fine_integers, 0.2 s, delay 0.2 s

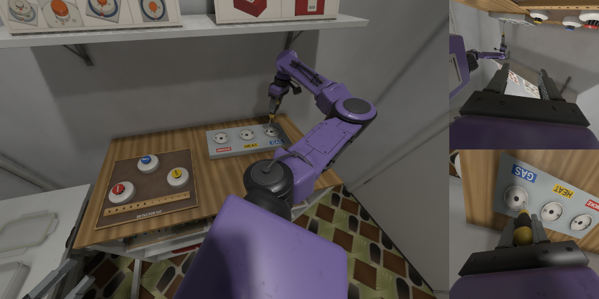R 166 -759 215, 1 0 -100, 35 94 0, 30. L 396 81 194, 0 -100 -6, 100 0 -1, 60. Base. Head -62 49. Camera 86 -69 647, 30 -58 -76, -89 -46 0
16644,-75950,21505,5642,30850,-16,3023,39622,8069,19369,12460,12570,-11830,6039,0,0,0,-10906,8562

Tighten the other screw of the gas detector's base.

16710,-76140,21491,-10209,29648,35,2047,39601,8091,19372,12455,12566,-11833,6039,1,4,1,-10904,8562
